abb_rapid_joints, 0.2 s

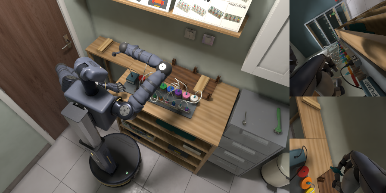R joints 120 22 -94 107 75 -85 48, 519 -32 1204, 21 -37 -90, 87 50 0, 2, tips 18 34 106, 19 57 107, 7 45 62, -10 43 56, -22 42 50. L joints 53 59 -102 138 -51 -27 17, 388 35 974, 91 -36 -20, 37 93 0, 11, tips 17 -29 106, 17 -65 108, 7 -43 74, -10 -40 66, -21 -39 60. Torso joints 725. Base. Camera -391 -619 2204, 50 29 -81, 47 -88 -3
T_ROB_R: MoveAbsJ [120.1,21.9,-94.0,106.9,75.2,-85.0,47.7], vmax, fine, tool0;
T_ROB_R: g_MoveTo 1.5;
T_ROB_R: Set_thumb [17.7,34.5,106.3];
T_ROB_R: Set_index [18.7,56.8,107.1];
T_ROB_R: Set_middle [6.5,45.1,62.3];
T_ROB_R: Set_ring [-10.2,43.4,55.7];
T_ROB_R: Set_little [-22.0,42.1,50.4];
T_ROB_L: MoveAbsJ [53.1,59.1,-101.6,137.7,-51.0,-26.9,17.1], vmax, fine, tool0;
T_ROB_L: g_MoveTo 10.6;
T_ROB_L: Set_thumb [17.4,-28.8,106.4];
T_ROB_L: Set_index [17.4,-65.4,107.7];
T_ROB_L: Set_middle [6.6,-43.4,74.4];
T_ROB_L: Set_ring [-10.0,-40.0,65.9];
T_ROB_L: Set_little [-21.1,-38.7,59.9];
Set_torso [724.8];
Set_base [0.0,0.0,0.0];

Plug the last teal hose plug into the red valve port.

T_ROB_R: MoveAbsJ [116.9,22.5,-98.1,111.2,67.0,-77.8,42.1], vmax, fine, tool0;
T_ROB_R: g_MoveTo 0.2;
T_ROB_R: Set_thumb [18.5,50.4,99.1];
T_ROB_R: Set_index [22.6,39.0,93.3];
T_ROB_R: Set_middle [6.6,44.3,62.9];
T_ROB_R: Set_ring [-10.3,43.6,55.6];
T_ROB_R: Set_little [-21.6,42.1,50.3];
T_ROB_L: MoveAbsJ [47.7,70.3,-96.7,137.9,-67.3,-23.2,32.9], vmax, fine, tool0;
T_ROB_L: g_MoveTo 10.8;
T_ROB_L: Set_thumb [17.2,-28.2,106.6];
T_ROB_L: Set_index [17.4,-65.4,108.2];
T_ROB_L: Set_middle [6.5,-43.5,73.7];
T_ROB_L: Set_ring [-10.1,-39.9,65.7];
T_ROB_L: Set_little [-21.2,-39.2,59.6];
